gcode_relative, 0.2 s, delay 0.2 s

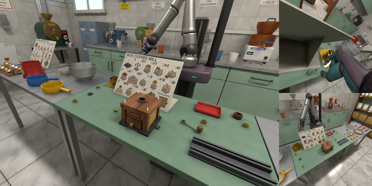R 181 -324 143, 0 0 -100, 78 -63 0, 11, tips 15 28 125, 15 65 125, 6 44 74, -10 41 66, -21 39 60. Base. Camera 1019 174 419, -78 -44 -45, -51 86 4

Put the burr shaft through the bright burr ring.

G91 G1 X0.0 Y0.0 Z0.0 A0.0 B0.0 C0.0 S11.2
